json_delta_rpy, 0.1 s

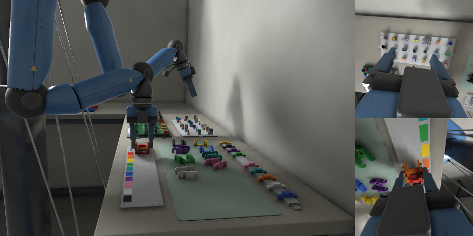R 291 -73 44, 0 0 -100, -99 -11 0, 46. L 492 391 182, 39 16 -91, 3 -99 -16, 94. Base. Camera 368 -916 278, 4 98 -17, 100 -4 2

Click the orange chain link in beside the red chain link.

{"right": {"position": {"x": 0.1, "y": 0.1, "z": -5.6}, "rotation": {"roll": 0.0, "pitch": 0.0, "yaw": -0.2}, "grip": 0.38}}
